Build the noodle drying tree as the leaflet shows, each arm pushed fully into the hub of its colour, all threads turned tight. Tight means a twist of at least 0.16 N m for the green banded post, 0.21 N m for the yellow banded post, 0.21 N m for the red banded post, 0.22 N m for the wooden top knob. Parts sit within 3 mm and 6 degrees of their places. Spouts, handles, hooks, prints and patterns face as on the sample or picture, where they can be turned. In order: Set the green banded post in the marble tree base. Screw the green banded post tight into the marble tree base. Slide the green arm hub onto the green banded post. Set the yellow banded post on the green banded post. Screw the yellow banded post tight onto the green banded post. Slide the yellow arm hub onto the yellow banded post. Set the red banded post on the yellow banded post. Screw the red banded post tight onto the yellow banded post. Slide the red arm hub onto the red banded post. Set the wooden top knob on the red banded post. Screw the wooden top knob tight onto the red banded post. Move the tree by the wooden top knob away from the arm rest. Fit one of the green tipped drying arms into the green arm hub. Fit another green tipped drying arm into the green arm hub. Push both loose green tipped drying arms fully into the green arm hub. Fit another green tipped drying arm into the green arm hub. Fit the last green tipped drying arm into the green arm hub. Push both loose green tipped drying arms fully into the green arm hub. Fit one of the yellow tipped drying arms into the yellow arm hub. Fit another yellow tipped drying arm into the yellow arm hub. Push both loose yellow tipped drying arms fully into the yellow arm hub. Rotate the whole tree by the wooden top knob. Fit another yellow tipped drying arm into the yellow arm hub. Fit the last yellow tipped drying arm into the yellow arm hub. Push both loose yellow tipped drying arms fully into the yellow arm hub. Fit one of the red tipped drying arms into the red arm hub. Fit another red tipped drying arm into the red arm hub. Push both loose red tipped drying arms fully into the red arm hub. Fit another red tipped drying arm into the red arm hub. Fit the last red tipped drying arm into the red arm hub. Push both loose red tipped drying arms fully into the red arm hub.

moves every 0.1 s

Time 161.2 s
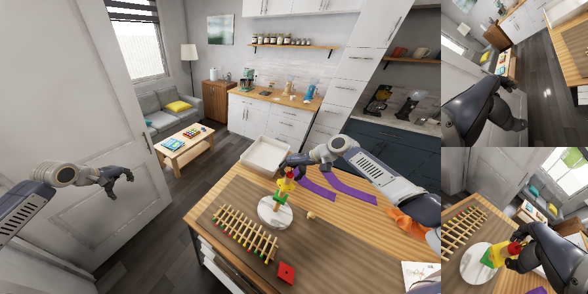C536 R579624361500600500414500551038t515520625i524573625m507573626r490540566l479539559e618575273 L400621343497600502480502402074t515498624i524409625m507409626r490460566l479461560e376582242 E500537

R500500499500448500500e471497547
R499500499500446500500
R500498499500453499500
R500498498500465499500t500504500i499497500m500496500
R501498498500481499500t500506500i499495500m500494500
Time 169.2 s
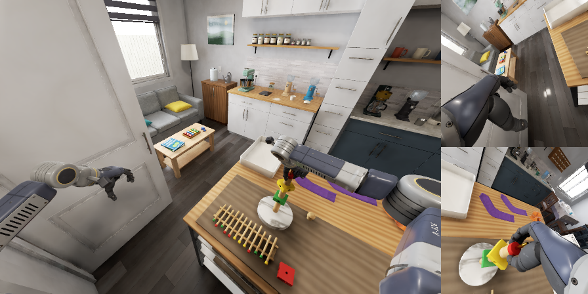C537 R579625361501600500592499539022t514527624i524565626m506564625r490543556l478542551e606568292 L401622343497600502480501402074t515498624i524409625m507409626r490460566l479461560e376583242 E500537

hold
Rt503511497i499494498m500496498
R501499500500499500500t501503499i500498499m500499499
R501499500500495500500t500499500i500501500m500501500e503494498
R500499499500484500500t500498500i500503500m500503500
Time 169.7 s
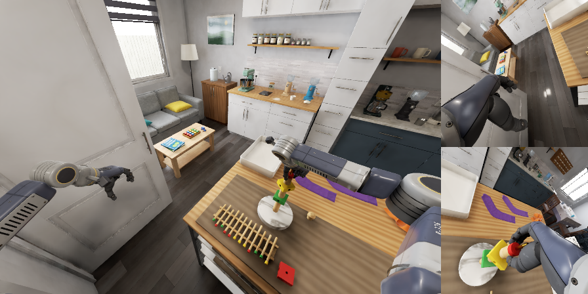C537 R579624361501600500589499545025t513525624i524565626m506565625r490543556l478542551e607566292 L401621343497600502480501402074t515498624i524409625m507409626r490460566l479461560e376582242 E500537

R500499499500471501500t500498500i500504500m500504500
R501499499500458501500t500496500i500506500m500504500e526496468
R502500497500450500500t501495500i500506500m500506500r500499502l500500503
R502500497500450500500r500498506l501498505e523499463
R500500498500453501500t501499500i499502500r500499504l501497505e517491470
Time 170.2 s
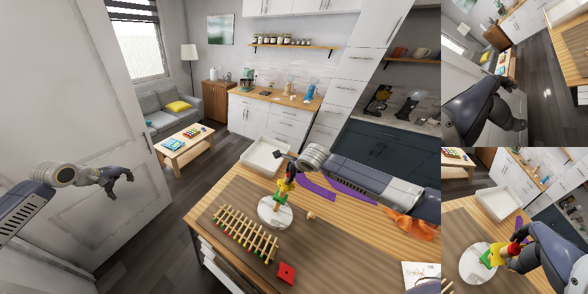C536 R578624361501600499528501596038t514520624i524573626m506573625r490541560l478541554e619565275 L401621343497600502480502402074t515498624i524409625m507409626r490460566l479461560e376582242 E500537

R500499499500457501500r501497504l501498505
R500499499501461501500r501498504l500500503
R500500500501464501500l500500502
R501500499500465500500r500500502l500500502
R501499498500464500500r499501502
